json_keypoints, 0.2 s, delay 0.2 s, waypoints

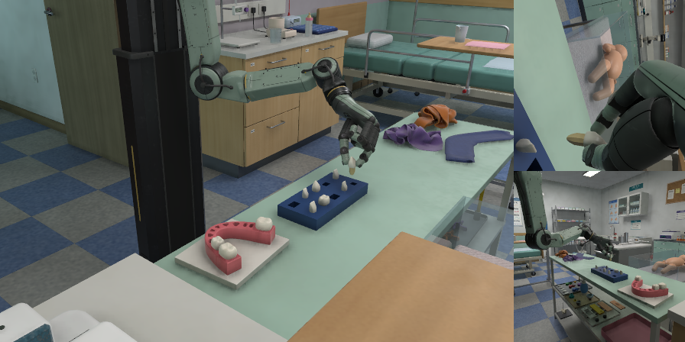R 569 93 128, 23 -62 -75, 96 25 9, 5, tips 19 38 149, 22 72 151, 9 53 79, -13 50 71. Camera 1185 -882 605, -64 65 -41, 71 70 0
{"arm": {"points": [541.4, 167.1, 218.0, 556.6, 89.7, 126.7, 580.9, 96.1, 128.8], "thumb": [19.1, 38.5, 148.9], "index": [21.6, 72.0, 150.7], "middle": [8.5, 53.4, 79.2], "ring": [-13.3, 50.4, 70.7]}}

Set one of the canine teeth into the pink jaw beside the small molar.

{"arm": {"points": [544.5, 88.4, 221.9, 580.5, 25.0, 126.1, 598.4, 33.3, 129.4], "thumb": [20.1, 44.5, 147.5], "index": [22.4, 65.1, 148.2], "middle": [8.5, 53.4, 79.3], "ring": [-13.3, 49.8, 70.1]}}
